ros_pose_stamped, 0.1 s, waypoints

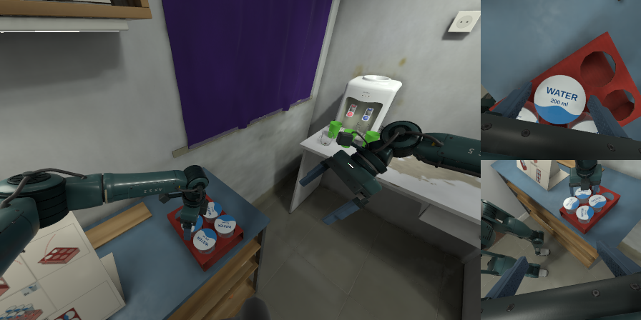R 430 -156 1052, -16 68 -72, 98 22 0, 110. L 484 197 843, -1 20 -98, 100 0 -1, 90. Base. Camera 117 6 1387, 81 5 -59, 7 -100 0
right_pose: {position: {x: 0.4303, y: -0.1557, z: 1.0525}, orientation: {x: -0.580, y: -0.723, z: -0.233, w: 0.295}}
right_gripper: {position: 0.1100}
left_pose: {position: {x: 0.4839, y: 0.1965, z: 0.8434}, orientation: {x: -0.703, y: -0.704, z: -0.067, w: 0.074}}
left_gripper: {position: 0.0905}
base: {forward: 0.0000, left: 0.0000, turn_left: 0.000}

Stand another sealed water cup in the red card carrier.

right_pose: {position: {x: 0.4302, y: -0.1557, z: 1.0533}, orientation: {x: -0.580, y: -0.722, z: -0.235, w: 0.298}}
left_pose: {position: {x: 0.4839, y: 0.1965, z: 0.8734}, orientation: {x: -0.703, y: -0.705, z: -0.067, w: 0.073}}
base: {forward: 0.0002, left: -0.0001, turn_left: 0.000}
